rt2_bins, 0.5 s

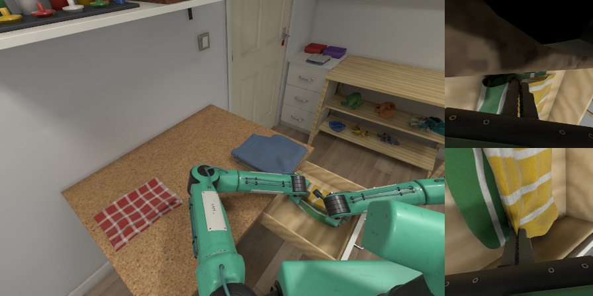R 492 -207 708, 34 -43 -84, 61 -58 54, 3. L 610 -79 700, 41 -35 -84, 64 -55 54, 4. Base. Camera -16 247 1555, 75 4 -66, 1 -100 -4

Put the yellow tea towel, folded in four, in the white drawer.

0 132 125 128 128 128 128 205 131 124 128 128 127 130 206 128 128 128
